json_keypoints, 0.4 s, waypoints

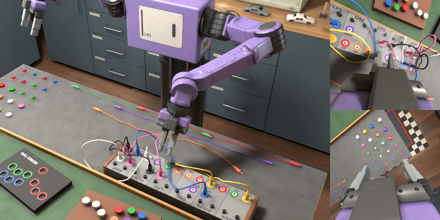R 355 -477 249, 39 -18 -90, -43 -90 0, 94. L 604 277 111, 49 -7 -87, 13 -98 15, 20. Base. Camera 1394 691 972, -70 -37 -62, -46 89 0
{"right": {"points": [307.9, -455.1, 357.0, 379.3, -425.9, 248.8, 329.9, -528.7, 248.5]}, "left": {"points": [546.3, 285.4, 216.0, 607.2, 257.4, 114.5, 601.8, 296.6, 108.3]}, "base": [0.0, 0.0, 0.000]}

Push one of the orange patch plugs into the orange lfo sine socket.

{"right": {"points": [308.1, -455.0, 356.8, 379.5, -425.8, 248.6, 330.1, -528.6, 248.3]}, "left": {"points": [496.9, 216.4, 275.3, 535.7, 171.3, 169.2, 516.3, 203.6, 155.9]}, "base": [0.1, 0.0, 0.000]}
